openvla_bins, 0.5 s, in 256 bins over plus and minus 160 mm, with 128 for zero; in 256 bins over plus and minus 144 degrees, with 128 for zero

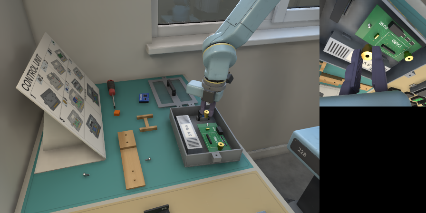R 157 16 698, -1 83 56, 87 28 -41, 15. Base. Camera 495, 1 -82 -57

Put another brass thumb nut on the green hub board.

135 141 144 128 128 128 2 128 128 128
